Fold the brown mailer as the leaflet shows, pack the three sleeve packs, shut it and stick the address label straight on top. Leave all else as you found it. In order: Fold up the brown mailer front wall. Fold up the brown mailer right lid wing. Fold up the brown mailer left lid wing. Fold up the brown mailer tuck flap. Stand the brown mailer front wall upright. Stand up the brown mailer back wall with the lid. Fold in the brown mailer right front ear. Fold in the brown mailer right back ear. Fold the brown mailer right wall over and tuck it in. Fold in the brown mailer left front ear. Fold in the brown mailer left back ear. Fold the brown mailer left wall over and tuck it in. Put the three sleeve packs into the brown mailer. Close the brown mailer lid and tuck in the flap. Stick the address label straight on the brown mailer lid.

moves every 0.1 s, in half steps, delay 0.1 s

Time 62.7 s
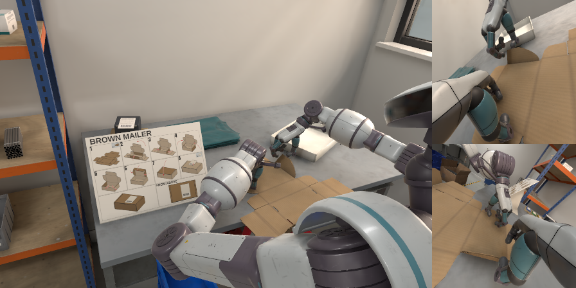C531 R585685543489599496406488469022t525529632i525589635m508554593e686641473 L551700512501600503478503402024t524472633i525411635m509446593e482670392

R500512508t499501501
R524512522497500505500t499500502
R549516538496500509500 Lt500503502
R558538542495500513500t499499501
R549560536494500515500t500498500
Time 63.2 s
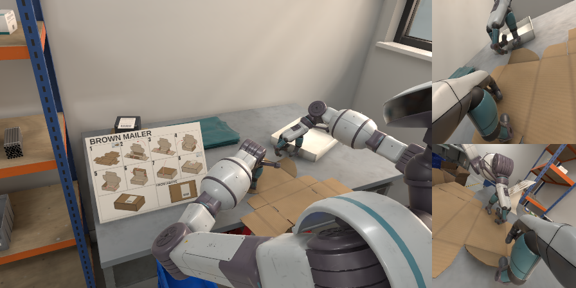C531 R591687547484599495406484469022t524529634i525589635m508554593e686642473 L551700512501600503478503402024t524472633i525411635m509446593e482670392

R521568517495500511500
R493554503498500508500
R468532486500500502500e497512495 Lt500504502
R459512480
R461488481
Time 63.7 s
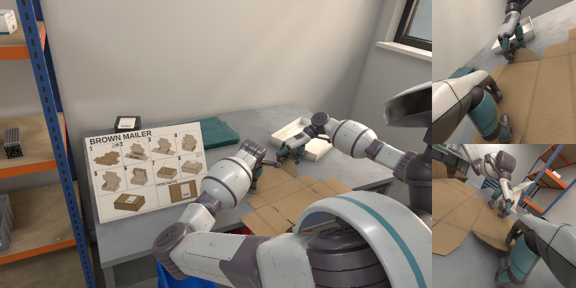C531 R591698547477597492408476470024t524528634i525589635m508554593e685648470 L551700512501600502478503402024t524472633i525411635m509446593e482670392

R467474484
R468466488
R464470486 Lt500504501
R459478480t500500499
R454488477 Li498485506
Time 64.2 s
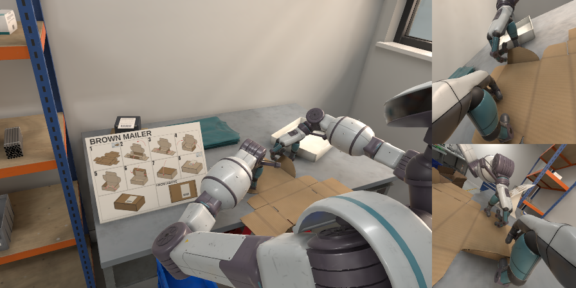C531 R583690542477597493408476470025t524527634i525589635m508554593e685647471 L551700512501600502478503402024t524473633i525411635m509446593e482670392

R452502477e491502502
R454512477
R458524478t500501499
R461536481
R474548488 Li497484506
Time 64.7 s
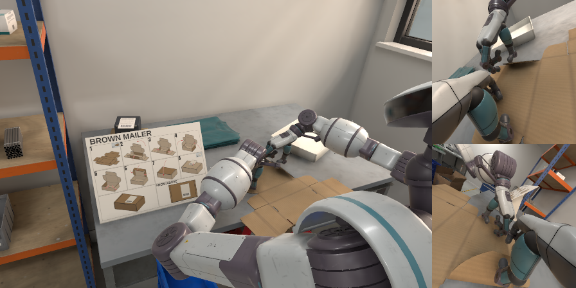C531 R572691535477597492408476470025t524527633i525589635m508554593e683649471 L551700512501600503478503402025t524473633i525411635m509446593e482670392

R485552494
R495542497
Ri499504502
R492522498t500499501i499505502
Rt501499501i499506502
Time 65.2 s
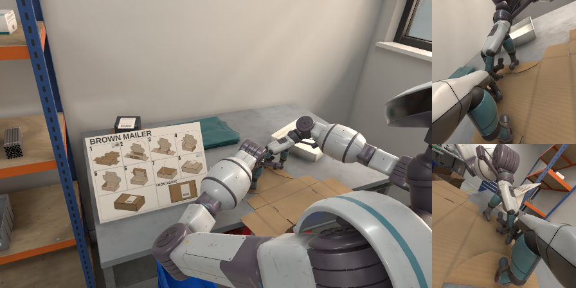C531 R570697534475596492408473471022t524528632i525586635m508554593e682653469 L551700512502600503479503402025t524473633i525411635m509446593e482670392

Ri499506502
Rt501499502i499507502 Li497483505
Lt500503501
Rt501498502i499507501
R490518498i499508501
R494502501
R497482503 Lt501503500
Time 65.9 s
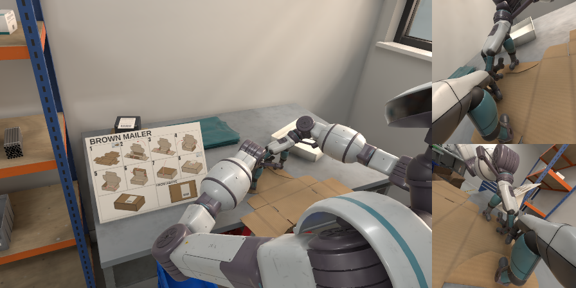C531 R570696534475597492408474471022t524528633i525587635m508554593e682653469 L551700512502600503479504402025t524473632i525410635m509446593e482671391

R507470512i499508501e510474510
R522468520t500499501 L499530504
R535474527502500492500i500501500 L495494503492504506500t500502500
R536474529502500492500t500499500i501496499 L489456502495508505500
R529458525503500488500i501495499 L476448498501518506500t500499501i499492503
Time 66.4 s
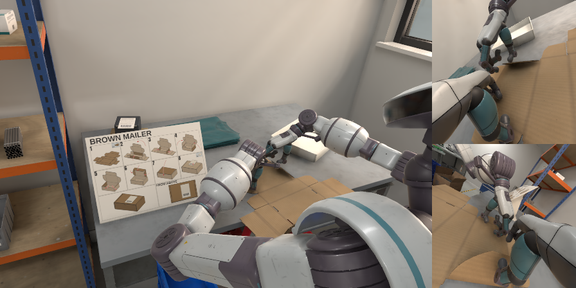C531 R574690536478597492407477470028t525526635i524595636m508554593e684648471 L551699511501600503478503403030t524475632i524404637m509446593e481670392

R522442513503502486500t500501499 L461458489507528506500t500498501i502510497
R510452500503514488500i500498500 L455480481509534504500t500498501i502514496
R504484491500530492500 L451488482510536502500i502513496
R503506488499538494500e551494483 L454496487510536502500
R504508491499538496500e551492483 L453500489511536505500
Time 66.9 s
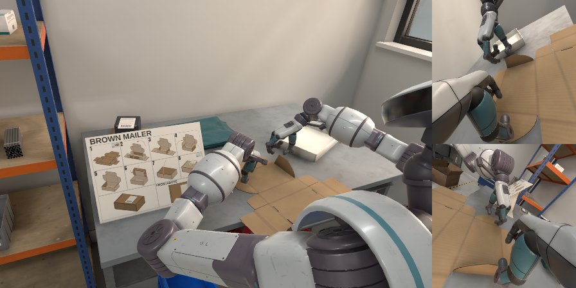C531 R579680539487599496402487483025t525526634i525590635m508554593e691641471 L540691509498600510452507412026t524473633i524409636m509446593e471663386

R503504488499538496500 L456504488511534505500i500501499
R501506486499538496500 L456514486510530502500
R499504485499540496500 L471530491506520499500
R501506488499540496500 L486546497502510500500e495508485
R503506488499538496500 L500538498
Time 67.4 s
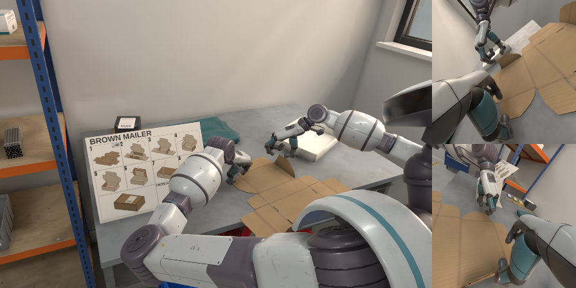C531 R579681536491600499401491514025t525526634i525590635m508554593e699640469 L531693507498598518433512427025t524473633i525410635m509446593e465661379

R504504491499538496500
R503502488499538494500 L500502500
R501504486499538494500
R499504487499538494500
R500506490499538494500e504494499
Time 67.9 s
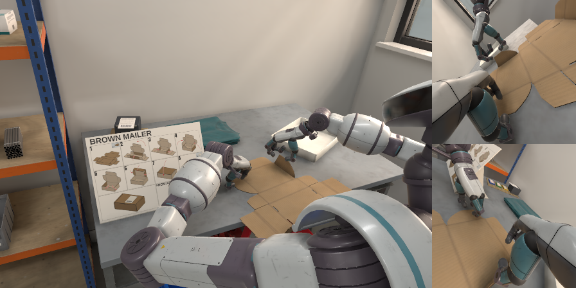C531 R580682533496600500413496550025t525526634i525590635m508554593e705638466 L531697507498598518432512428025t524473633i525410635m509446593e466662379

R500512490499538494500
R502520490499536494500
R500538492499522496500
R499550496500510498500
R500558498
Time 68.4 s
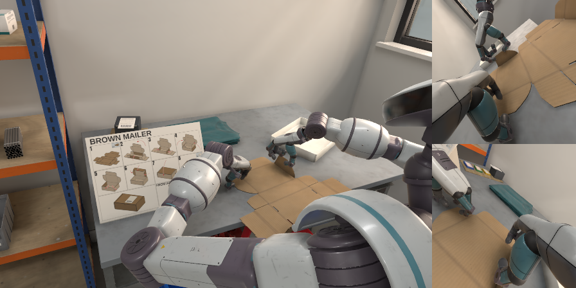C531 R581686531500600499430500571025t525526634i525590635m508554593e704639466 L531697506498598518432512428025t524473633i525410635m509446593e466662379

R500560498
R500554500
R500548500e499514496
R500538500e500508498
R502532499
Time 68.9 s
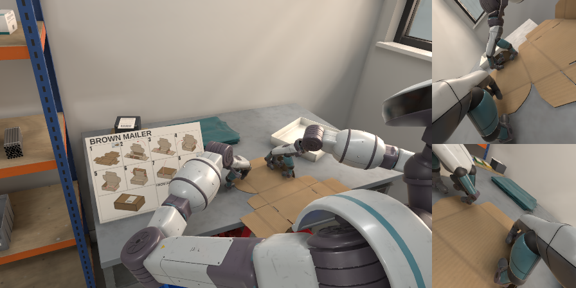C531 R581700531500600500431500572025t525526634i525589634m508554593e704645464 L531697507498598518432512428025t524473633i525410635m509446593e466662379

R502532499
hold
Rt500503500i500498501m500500498
Rt500506499i500495500m500499496
Rt500508499i501494500
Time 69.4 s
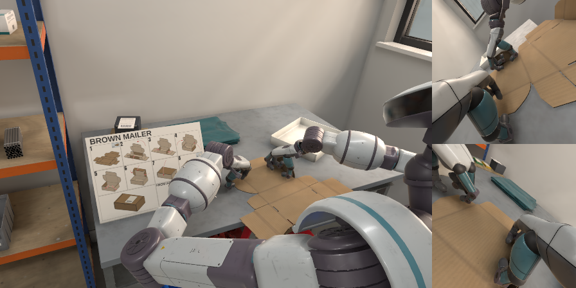C531 R581700531499600500431499572025t525526632i525589633m508554593e704645464 L531697506498598518432512428025t524473633i525410635m509446593e466662379

Rt500506500m500500496
Rm500500496
Rt500501502i499500502m500500496 L499504506
Rt500499502i499502503m500500496
Rm500500496
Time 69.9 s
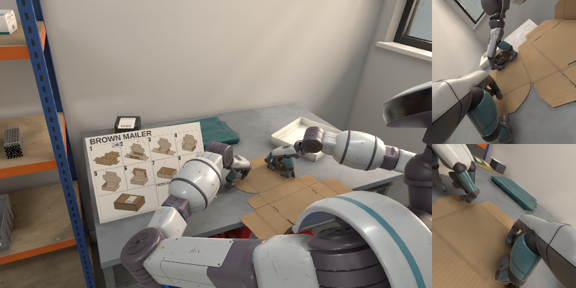C531 R581700531499600500431500572017t524531631i526584632m509554586e704645465 L531697506498598518432512428025t524473633i525410635m509446593e466662379

Rt500497502i499503503m500501498
Rm500501501
R500530498i499504503m500500503
R502532499t500497502m500500504
Rm500500504 L499504504
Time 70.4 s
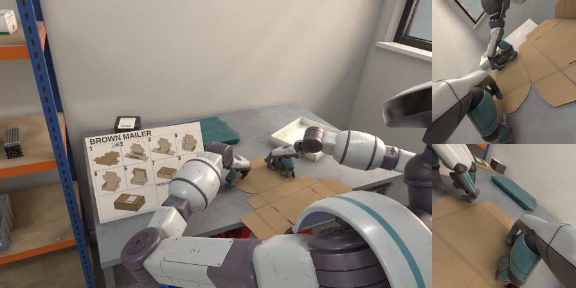C531 R580700531499600500431499572018t524531631i526584632m509555584e704645465 L531697506498598518432512428025t524473633i525410635m509446593e466662379

R502532499m500500504
Rt500497503
Ri499505503m500500502
Rm500500502
R500534498 L499506504
L499510504
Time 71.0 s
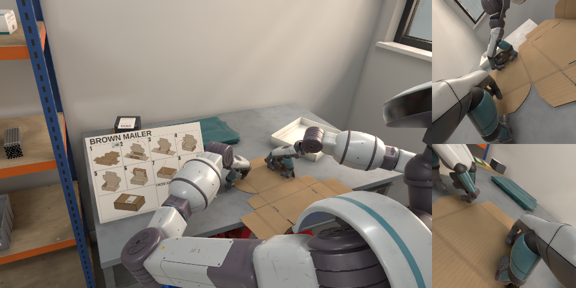C531 R581701531499600500431499572018t524531630i526584632m509554590e704645464 L531697506498598518432512428025t524473633i525410635m509446593e466662379

R502536499 L499514504
L499514506
L499514506
L501514504
L501514504
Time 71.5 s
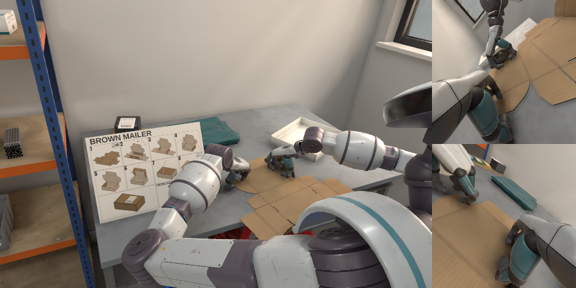C531 R581701531499600500431499572018t524531630i526584631m508554591e704645465 L531700506498598518432512428025t524473633i525410635m509446593e466663379

L499504504
hold
Lt500500501
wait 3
L499506506
L499508506
hold
hold
L503508507
L506508508
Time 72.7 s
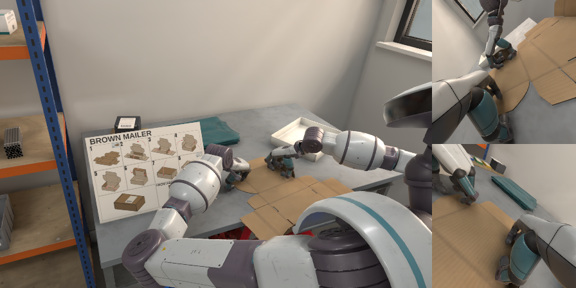C531 R581701531499600500431499572018t524531630i526585631m508554591e704645465 L531700506498598518432512428025t524473633i525410635m509446593e466663379

L510508510
L509508512
R500536498 L511506513
L512506511t501500500
L499506504
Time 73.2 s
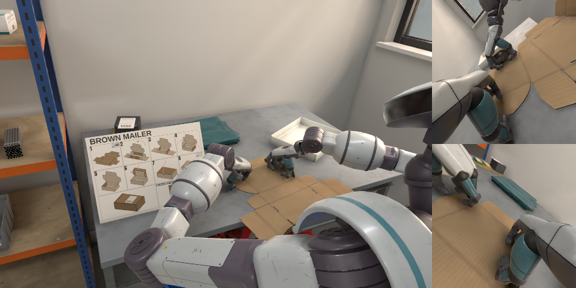C531 R581701531500600500431499572018t524531630i526584631m508554591e704645465 L533700508497598518432511428026t523474634i525410635m509446593e468664380

hold
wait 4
L503508505
L504508507
Lt501499500
hold
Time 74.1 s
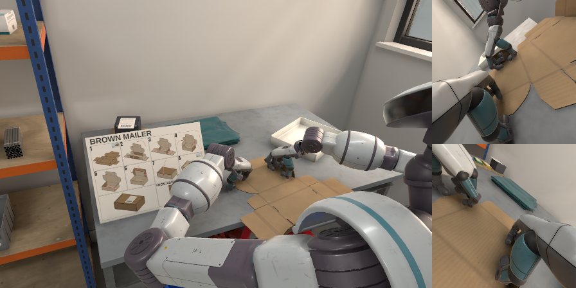C531 R581701531499600500431499572018t524531630i526585631m508554591e704645465 L532700508498598518432512428025t524473633i525410635m509446593e467664380

hold
Lt502499499
L504508507t502498499
L504504507
L504500507
L504496507
L506492508
L506488508
L508484508t502496498
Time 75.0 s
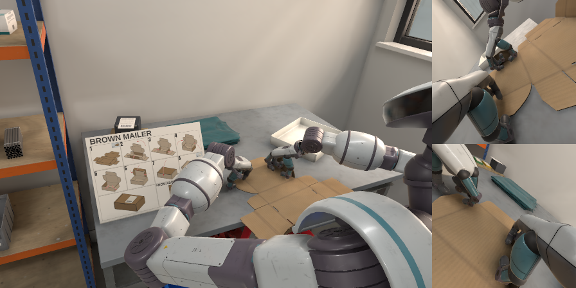C531 R581701531499600500431500572018t524531630i526584631m508554591e704645464 L533699508498598518431512428026t524474634i525410635m509446593e467663381

L510482509
L514478511
L517476514
L521476517t502495498
R500538498 L525480518
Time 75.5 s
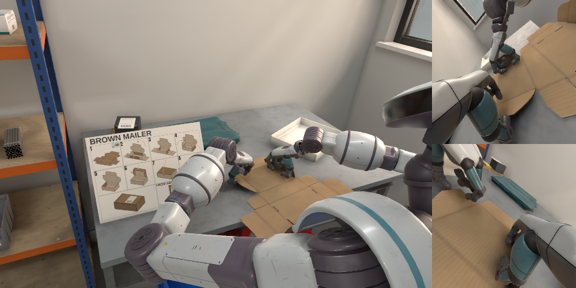C531 R581701531500600500431499572018t524531630i526584631m508554591e704645464 L534692509498598518431512428026t524474634i525410635m509446593e468661384

L526484520t502495498
L530488521
L530494523t502496499
L521500517
Lt502498501
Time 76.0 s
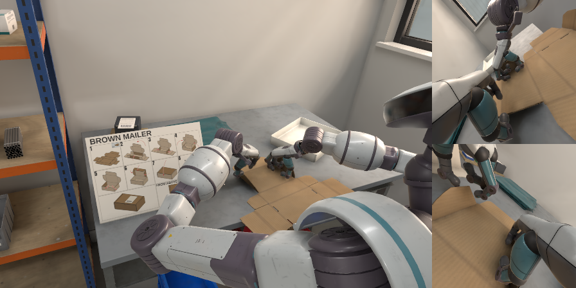C531 R581701531499600500431499572018t524531630i526585631m508554591e704645465 L540686512498598518431512428023t524471631i525410635m509446593e470659389

hold
Lt502499502
L497512503500500498500t502500503
L476514488505500495500t501501503
L454522475508500492500
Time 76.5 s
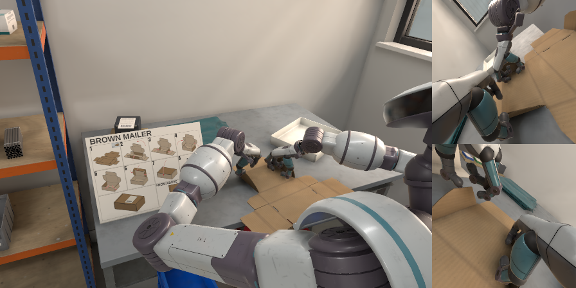C531 R581701531499600500431499572018t524531630i526585631m508554591e704645465 L540685513499598519431513428022t525470632i525410635m509446593e470660387

L447546471510500490500t501501502
L457562480510500490500t500501500
L485564494508500492500t499502499e495526460
L511546513
L531522526
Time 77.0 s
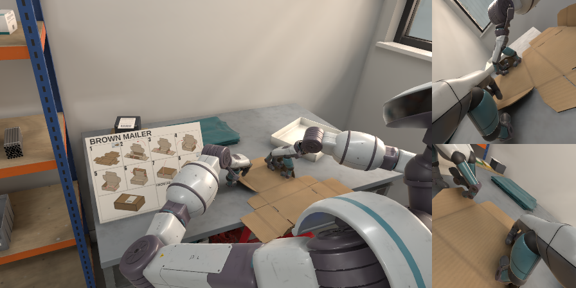C531 R581701531499600500431499572018t524531630i526585631m508554591e704645464 L532695507506596526433523430024t525472634i525410635m509446593e466666375

L538506529
L529484525
L522468519
L522462521
L533470526t500499500
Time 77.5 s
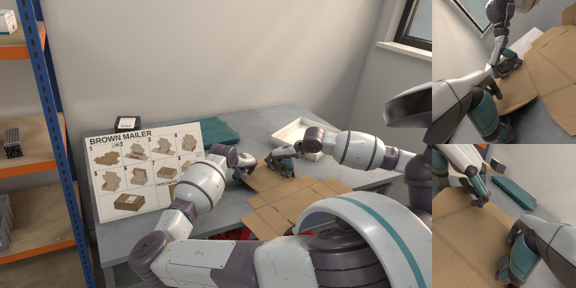C531 R581701531499600500431499572018t524531630i526584631m508554591e704645465 L539694512506596527433524430025t524474633i525410635m509446593e470666381

L540482530
L542492532
L544506533
L542516532t500498499
L538528529
